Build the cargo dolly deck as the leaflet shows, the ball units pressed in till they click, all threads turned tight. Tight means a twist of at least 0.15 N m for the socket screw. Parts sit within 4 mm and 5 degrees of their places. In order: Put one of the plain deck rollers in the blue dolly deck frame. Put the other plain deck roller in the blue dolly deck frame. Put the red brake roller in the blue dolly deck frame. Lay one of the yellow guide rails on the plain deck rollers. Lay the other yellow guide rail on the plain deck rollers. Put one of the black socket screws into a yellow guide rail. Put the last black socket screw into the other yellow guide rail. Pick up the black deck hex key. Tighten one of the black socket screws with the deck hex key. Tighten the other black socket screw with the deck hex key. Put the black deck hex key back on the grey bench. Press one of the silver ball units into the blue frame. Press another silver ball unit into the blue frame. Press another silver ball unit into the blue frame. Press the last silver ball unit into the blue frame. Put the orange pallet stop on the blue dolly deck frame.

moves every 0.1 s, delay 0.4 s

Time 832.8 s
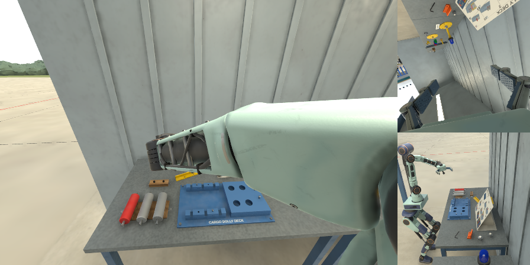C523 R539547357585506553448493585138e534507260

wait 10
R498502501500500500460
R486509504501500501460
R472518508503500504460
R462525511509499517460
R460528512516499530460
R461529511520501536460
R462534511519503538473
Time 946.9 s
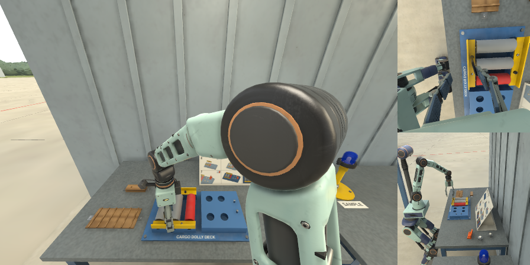C523 R473630339501600500477501597070e523512285

hold
hold
hold
R499500501500492501460
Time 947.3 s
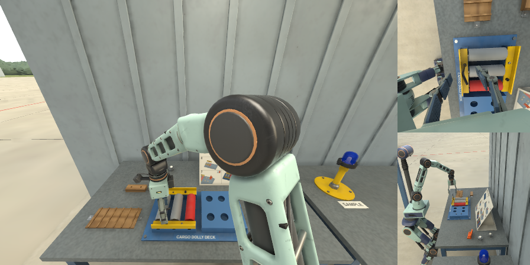C523 R465630347502600499478502597070e519516292

R499499501501485502460
R500500501501489501460
R500500500500496500460
R499500499500499500460
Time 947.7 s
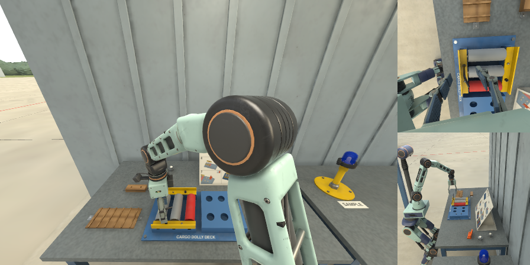C523 R465630347502600499476501597070e518516293

R500500499500504501461
R500500500500522500500
R500501501500541500500
R500501500500550500500
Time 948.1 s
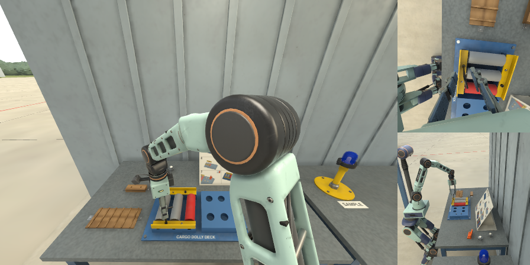C523 R464630348500600500463500593032e519516293

R500501500500551500500
R500501500500552500500
R500501500500549500500
R500502500500538500500
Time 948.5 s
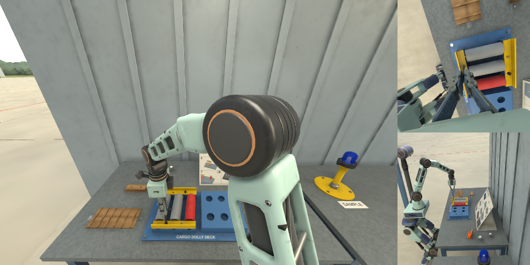C523 R464630348500600500504500600005e518516292

R501502500500526500500
R501502500500514500500
hold
hold
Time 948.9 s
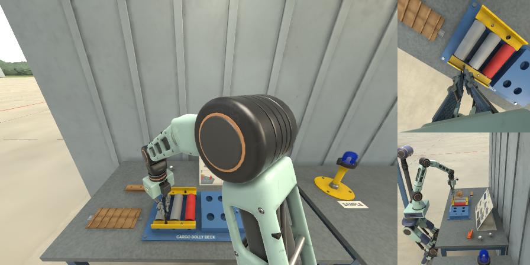C523 R464630348500600500570500571005e515516290

R502501499501495499500
R502500499501490499540
R502500499501492499540
R501500500500497500540
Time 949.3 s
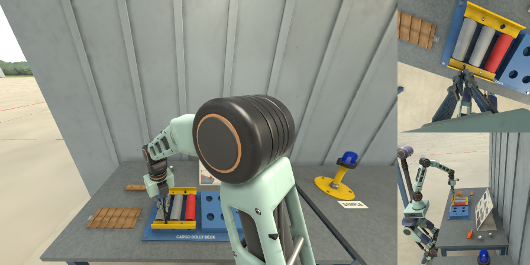C523 R464630348500600499581501559005e515516290

R500500500500500500540
R500500500500500500540
R500500500500500500540
R500500500500500500530
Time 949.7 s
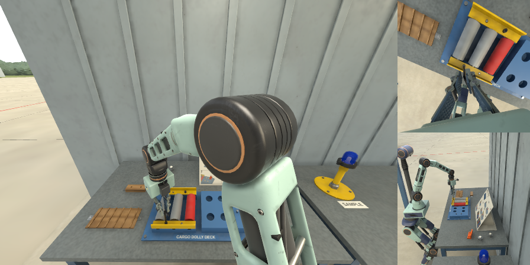C523 R464630347500600500575500566014e515516290

hold
R500500500
hold
R501500500500498500500
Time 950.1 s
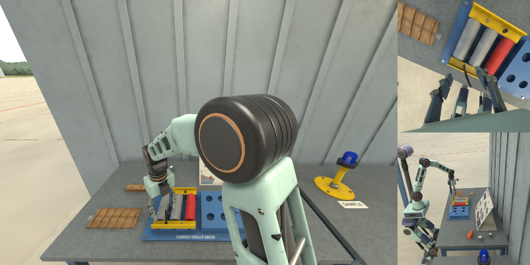C523 R464630347500600500575500567075e515516290

R502502499497488505500
R504503499493476511500
R507504499492468515500
R507505499493465518500
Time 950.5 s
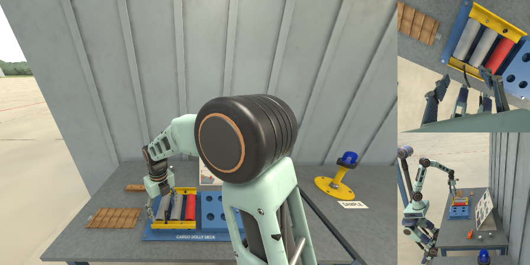C523 R464630347500600500574500567084e515516290

R506505499494464521500
R506505501496464523500
R505506502499465525500
R503506503500467526500
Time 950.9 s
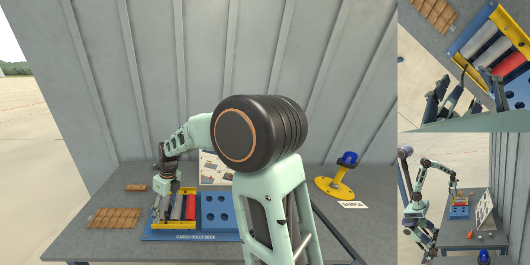C523 R466631347485598487543518589084e520516294

R502505505502469527500
R501505506504471528460
R501505506505474528460
R501504505505480523460
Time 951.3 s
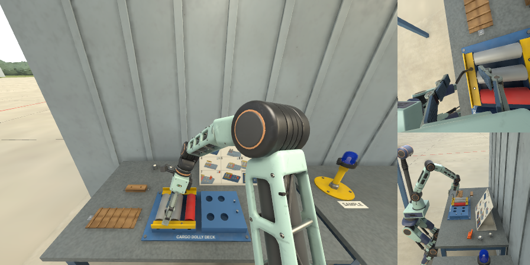C523 R469634347463587468482528595084e531521306

R500502503503489513462e510515513
R500500500501497504500
hold
R500500500
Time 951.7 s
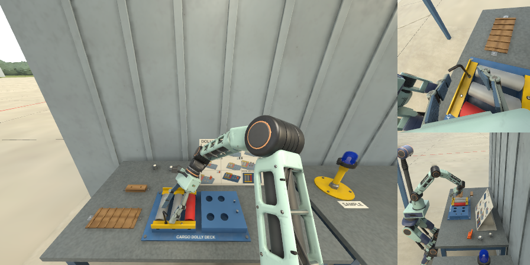C523 R469636350447570453438506578073e543533321

R500500501500500500500
hold
hold
hold
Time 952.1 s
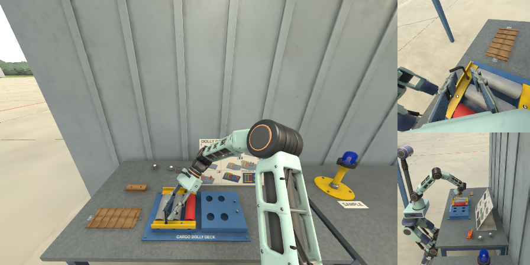C523 R470636350445567450433500575040e546537324

hold
hold
hold
hold
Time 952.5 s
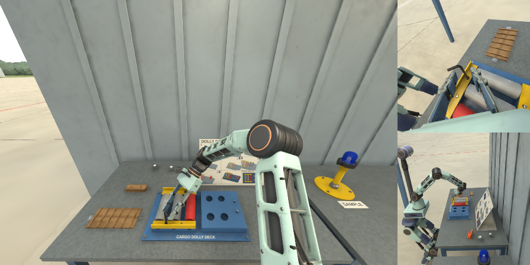C523 R470636350445567450433500575040e546537324

hold
hold
hold
hold
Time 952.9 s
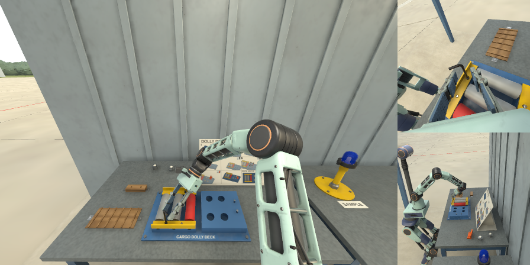C523 R470636350445567450433500575040e546537324

hold
hold
hold
hold
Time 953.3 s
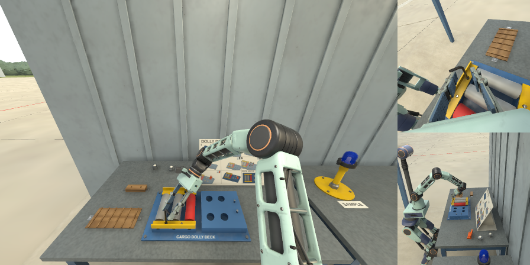C523 R470636350445567450433500575040e546537324

hold
hold
hold
hold
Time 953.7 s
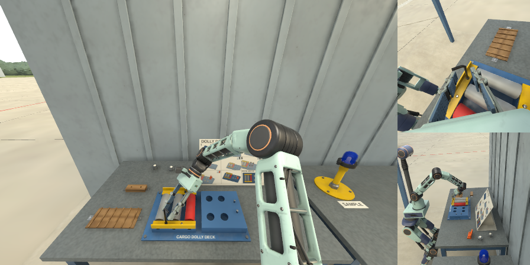C523 R470636350445567450433500575040e546537324

hold
hold
hold
hold
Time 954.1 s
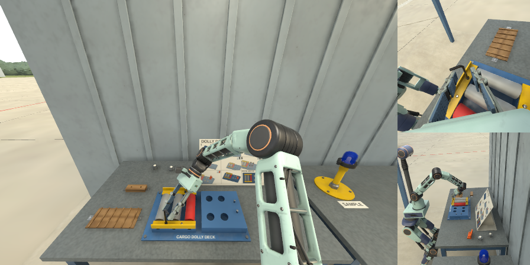C523 R470636350445567450433500575040e546537324

hold
hold
hold
hold
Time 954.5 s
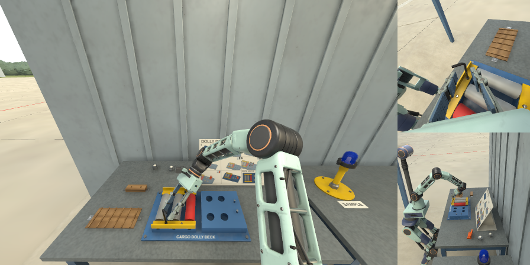C523 R470636350445567450433500575040e546537324

hold
hold
hold
hold
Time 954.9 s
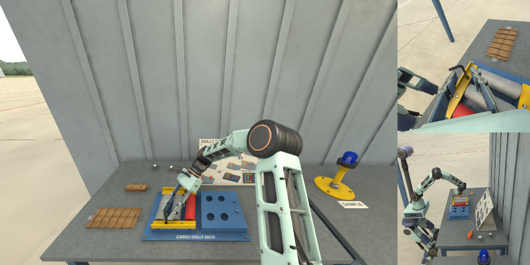C523 R470636350445567450433500575040e546537324

hold
hold
hold
hold
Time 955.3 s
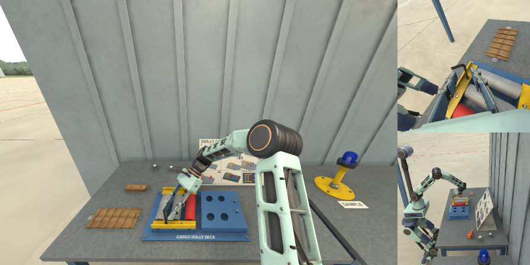C523 R470636350445567450433500575040e546537324

hold
hold
hold
hold
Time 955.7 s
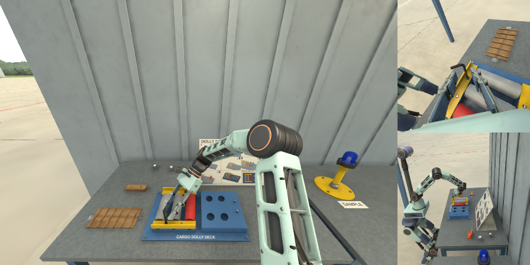C523 R470636350445567450433500575040e546537324

hold
hold
hold
hold
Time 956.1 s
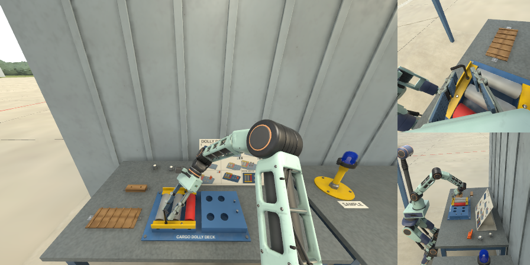C523 R470636350445567450433500575040e546537324

hold
hold
hold
hold
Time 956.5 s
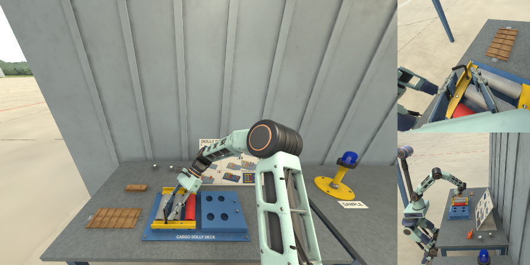C523 R470636350445567450433500575040e546537324

hold
hold
hold
hold
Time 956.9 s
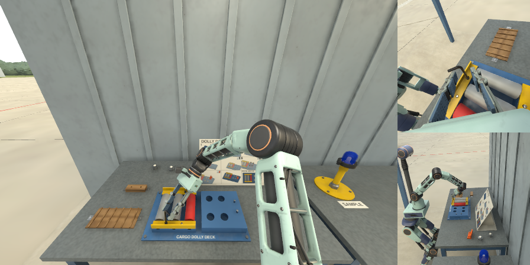C523 R470636350445567450433500575040e546537324

hold
hold
hold
hold
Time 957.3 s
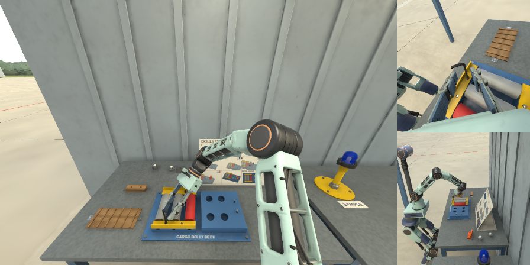C523 R470636350445567450433500575040e546537324

hold
hold
hold
hold
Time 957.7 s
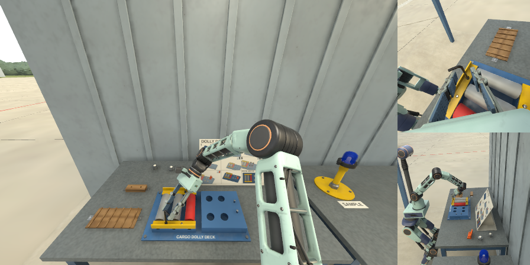C523 R470636350445567450433500575040e546537324

R498499502501491500500
R497497505501482500500
R495498506500477500500
R495499504499478500500
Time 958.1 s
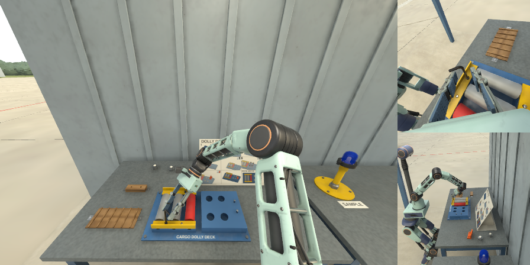C523 R470636350445567450433500575040e546537324

R493503498499484500500
R494507493500491500460
R497506494
hold
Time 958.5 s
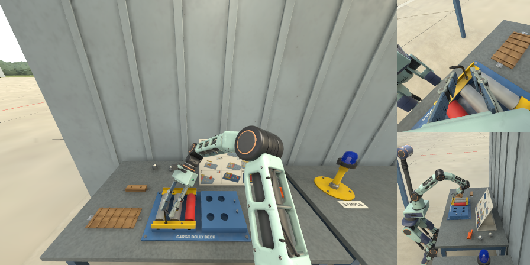C523 R468635352460567438416500554040e541543330

hold
hold
hold
hold
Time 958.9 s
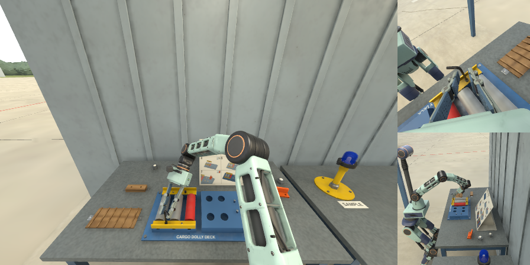C523 R466637350468567433410500544020e535548334

hold
hold
hold
R499495500
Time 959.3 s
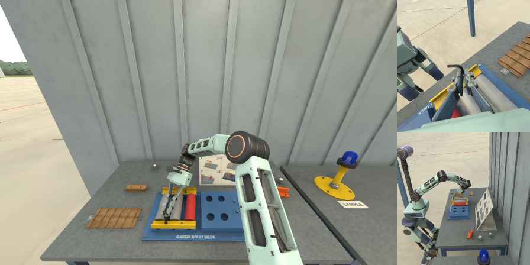C523 R466637350467567433410500544006e535548334

R499490500
R500483499
R504481500
R517481502
R532481503499503498500
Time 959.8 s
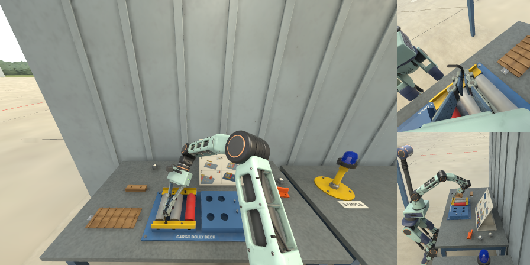C523 R466636350468567434410500544005e535548333

R546489504496517488500
R551499505492531477500
R554504505490538474500
R555505505490540474500
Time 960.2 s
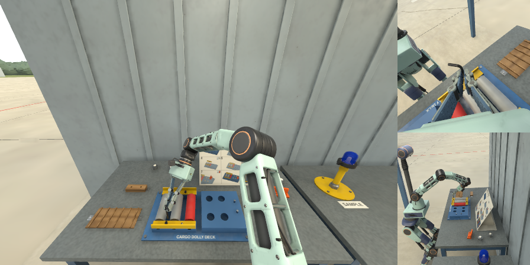C523 R469629351467567434410500544005e537544331

R554505505489541475500
R554505506488541477500
R554504506488542479500e504487482
R554504505487542480500
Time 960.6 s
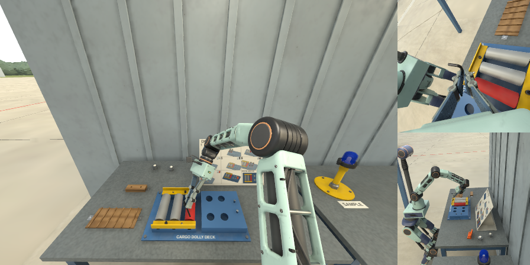C523 R494627353460572444446531578005e546534321

R554503505486542482500
R553503506486542485500
R554503505485544486500
R553503505485544488500
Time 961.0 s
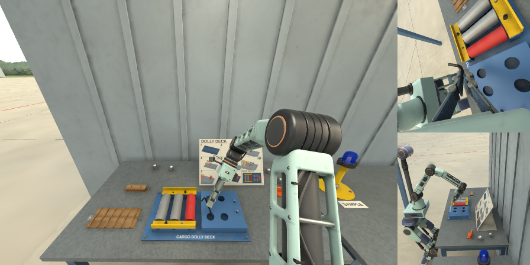C523 R518629356454578458515553583005e549526312

R553503506485544490500
R553505506484544492500
R554507505483545494500
R553509505484545496500
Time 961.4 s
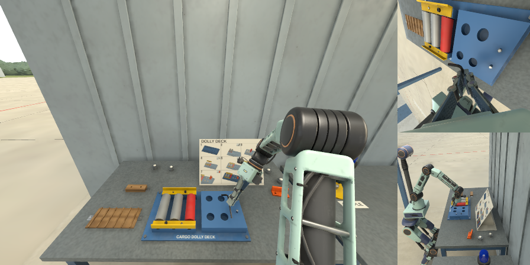C523 R541630358449582473572557540005e554524307

R553511505484545497500
R553513505483545499500
R551516505483544502500
R551519505482545503500
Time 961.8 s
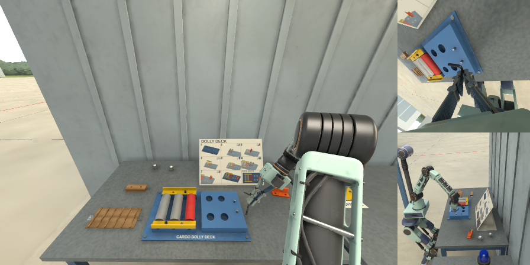C523 R565633361446583489582549471005e560526307

R551521505482545505500
R549522506483544507500
R549523505483545509500
R548524505484541510500
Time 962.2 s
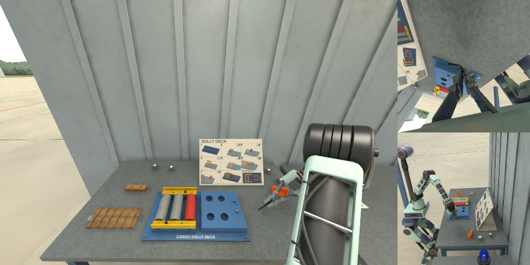C523 R588639363444582505541533415005e569532311

R544522504490526506500
R535518504496511502500
R520510502
hold
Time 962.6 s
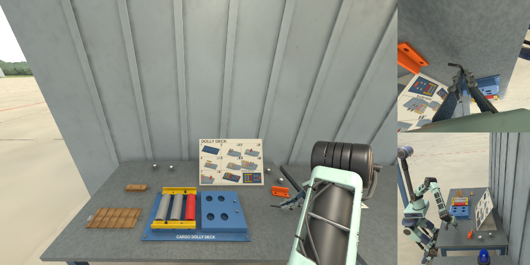C523 R610649366443579521475507403005e582545316

hold
hold
R500503501
R500507501500499501500
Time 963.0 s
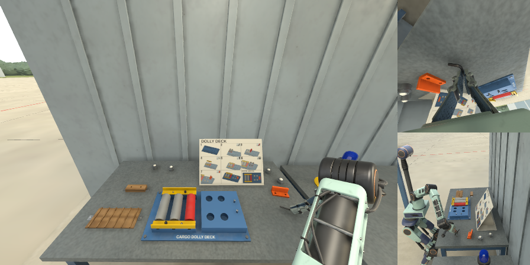C523 R622655367443579525459500409005e592557316

R500509500
R500508500
R500506500501500500500
R500506500
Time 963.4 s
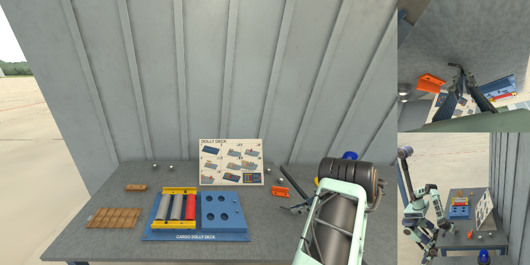C523 R622656367444579525460500409005e592557317

R500506500
R501507500
hold
hold
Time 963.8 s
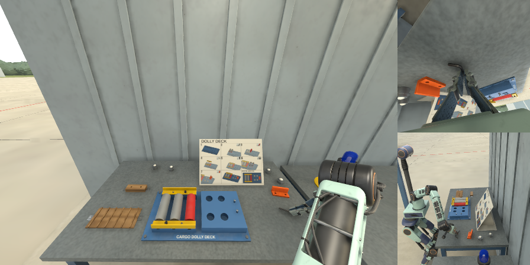C523 R622659367443578525460500408005e593560317

R501503500499500500514
hold
R500503500
hold
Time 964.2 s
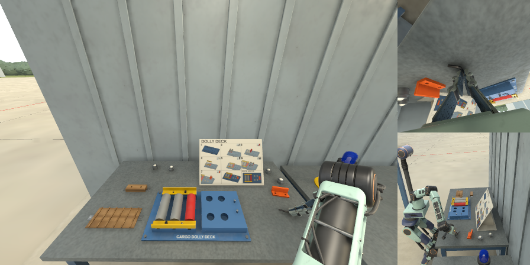C523 R622660367443578525460501408005e594561317

R500498499500500500528
R503489498
R505479497e497491498
R498470497e490482498
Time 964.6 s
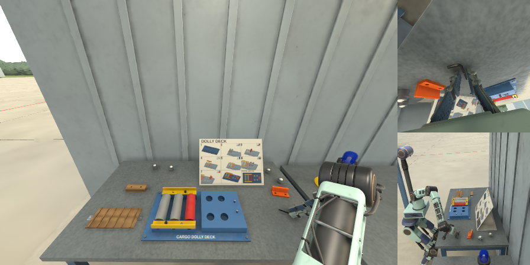C523 R622661367443578525460500408020e594561317

R485467500
R469469503501501498500
R456478505501502496500
R450482507502503495500
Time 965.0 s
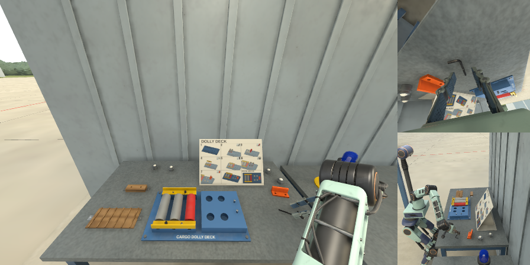C523 R623655366443578525460500408048e593559317

R450484507502503494500
R450486507502504494500
R450488508502504494500
R450489509502504493500
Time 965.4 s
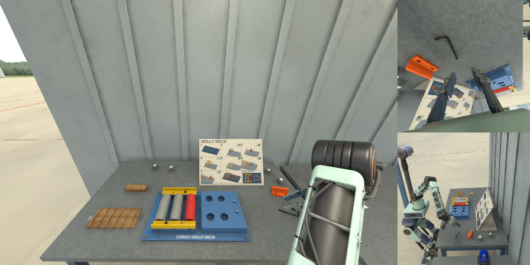C523 R608643368447580528458504409048e581543315

R450489511503503493500
R449490512505498491500
R450493513507491487500
R450494514509484484500
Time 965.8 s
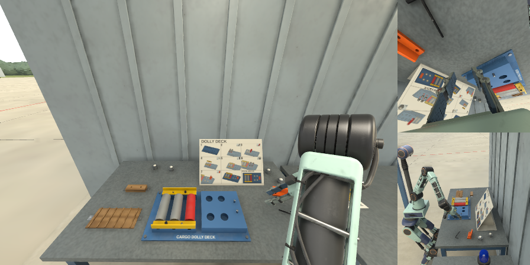C523 R587637371457583534453512413048e562526307

R451495515510479482500
R451496517510477480500
R451497518510476480500
R451498519509475482500
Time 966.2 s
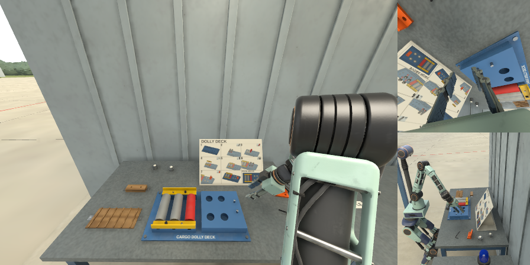C523 R564633377469586540463528411048e547516296

R453499520507474485500
R451500522506472486500
R452501522506473487500
R452502522507473487500
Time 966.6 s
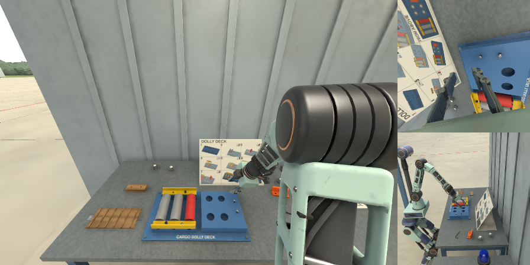C523 R542632384479587545506547412048e539513289

R453502523507473486500
R452503525506472486500
R454504525506473486500
R455506526507473486500
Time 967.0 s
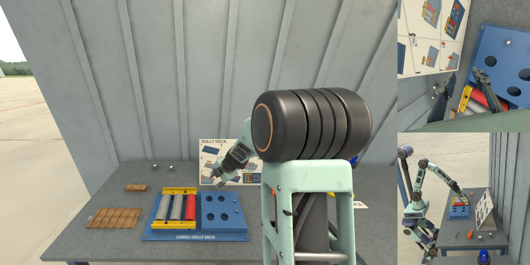C523 R521632393480587545551549429048e533514293

R455507528507473486500e477517522
R456508530507473487500e477520523
R457509530507472486500
R459510531507473486500
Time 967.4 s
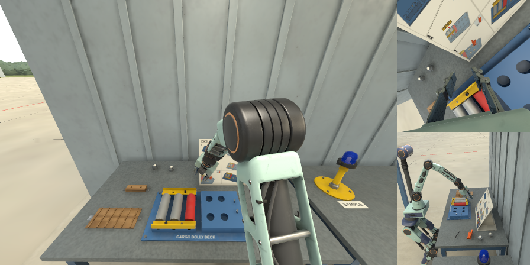C523 R500634404480587545584539462048e525519301

R458510532507473487500
R459511532506474487500
R461511530506477488500
R464510528504487494500
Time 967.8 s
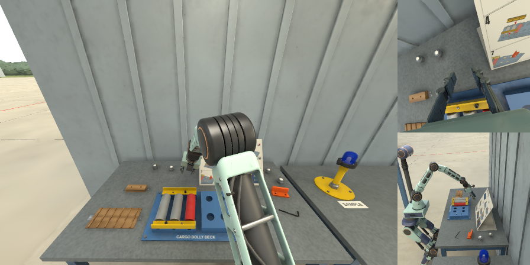C523 R480638416480587545598520505048e514528311

R472508523502496499500
R484504513
R495501504
hold
